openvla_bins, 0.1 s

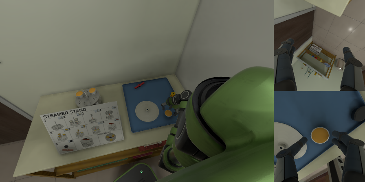R 241 152 882, 0 62 78, 87 38 -30, 66, tips 0 -42 145, 12 41 147, -12 41 147. L -760 416 562, -53 31 79, 31 94 -16, 126, tips 0 75 145, 12 -74 147, -12 -74 147. Base. Head -33 51. Camera 849, 0 -62 -78

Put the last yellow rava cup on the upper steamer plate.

128 131 132 128 128 128 116 128 130 128 128 127 128 128 127 128 128 128 128 128 128 128 255 128 128 128 128 128 128 128 128 128 128 128 128 128 128
